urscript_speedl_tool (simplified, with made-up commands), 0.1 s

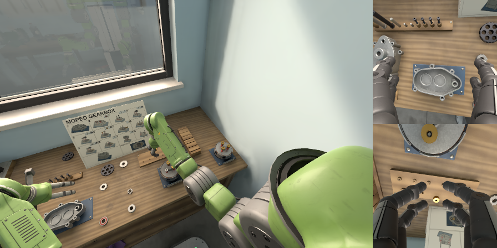R -149 681 453, -7 99 10, -82 0 -57, 26, tips 18 -21 147, 18 21 146, -18 21 147, -18 -22 147. L -553 619 196, -29 91 30, 89 15 43, 126, tips 18 74 147, 18 -74 147, -18 -74 147, -18 74 147. Base. Camera 784, 0 72 70, 100 0 0

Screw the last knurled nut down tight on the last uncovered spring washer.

right: speedl(in_tool([-0.175, -0.024, 0.125, -0.41, -0.41, -1.87]), a=5)
right: rq_move(202)
right: set_thumb([0.000, 0.000, 0.000])
right: set_index([0.000, 0.000, 0.000])
right: set_middle([0.000, 0.000, 0.000])
right: set_ring([0.000, 0.000, 0.000])
left: speedl(in_tool([0.000, 0.000, 0.000, 0.00, 0.00, 0.00]), a=5)
left: rq_move(0)
left: set_thumb([0.000, 0.000, 0.000])
left: set_index([0.000, 0.000, 0.000])
left: set_middle([0.000, 0.000, 0.000])
left: set_ring([0.000, 0.000, 0.000])
set_base([0.000, 0.000, 0.00])
